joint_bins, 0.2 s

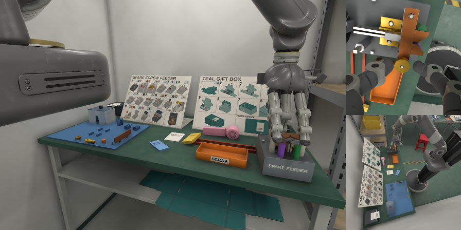R joints 21 48 -30 97 19 51 89, 480 -393 953, -1 0 -100, -98 -20 1, 31, tips 0 -28 176, 30 111 168, 0 26 178, -30 115 165. Torso joints 871. Base. Camera -99 -325 1130, 87 40 -27, 42 -91 -1

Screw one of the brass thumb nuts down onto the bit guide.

135 126 136 128 121 126 101 52 128 128 128 128 136 122 128 128 128 128 131 125 128 128 128 128
